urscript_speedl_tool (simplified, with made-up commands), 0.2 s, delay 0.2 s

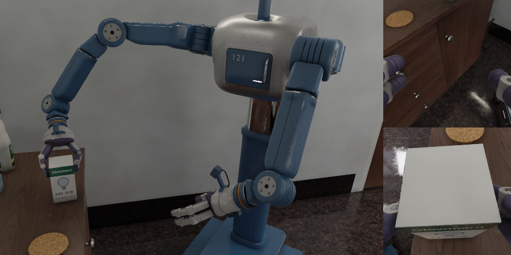R -387 584 954, 27 64 -72, -94 1 -35, 66, tips 0 -41 145, 12 42 146, -12 42 147. L 19 533 712, -75 53 39, 52 11 85, 90, tips 0 54 146, 12 -53 147, -12 -53 147. Camera 677, 2 40 92, 100 -4 0

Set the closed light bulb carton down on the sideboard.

right: speedl(in_tool([0.000, 0.000, 0.000, 0.00, 0.00, 0.00]), a=5)
right: rq_move(117)
right: set_thumb([0.000, -0.031, 0.000])
right: set_index([0.000, 0.025, 0.000])
right: set_middle([0.000, 0.025, 0.000])
left: speedl(in_tool([0.000, 0.000, 0.000, 0.00, 0.00, 0.00]), a=5)
left: rq_move(72)
left: set_thumb([0.000, 0.000, 0.000])
left: set_index([0.000, 0.000, 0.000])
left: set_middle([0.000, 0.000, 0.000])
